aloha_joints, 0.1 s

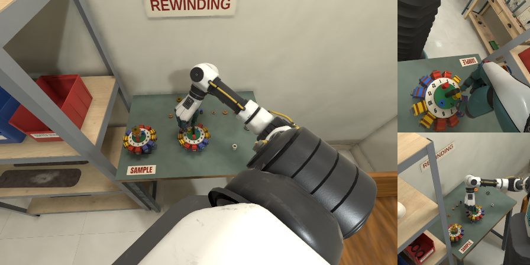R joints 9 44 101 82 -97 -72, 380 -337 931, 0 0 -100, 3 100 0, 10, tips 15 29 124, 15 64 126, 6 44 74, -10 41 65, -21 39 59. Torso joints 436. Base. Head -45 55. Camera 43 -56 1528, 40 -40 -82, -71 -71 0
[0.153, 0.764, 1.765, 1.431, -1.697, -1.263, 0.10, 0.015, 0.029, 0.124, 0.015, 0.064, 0.126, 0.006, 0.044, 0.074, -0.010, 0.041, 0.065, -0.021, 0.039, 0.059, 0.436, 0.000, 0.000, 0.000, -0.784, 0.965]

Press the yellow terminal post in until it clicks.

[0.153, 0.764, 1.764, 1.431, -1.697, -1.263, 0.11, 0.015, 0.028, 0.124, 0.015, 0.065, 0.126, 0.006, 0.044, 0.074, -0.010, 0.041, 0.066, -0.021, 0.039, 0.060, 0.436, 0.000, 0.000, 0.000, -0.784, 0.965]
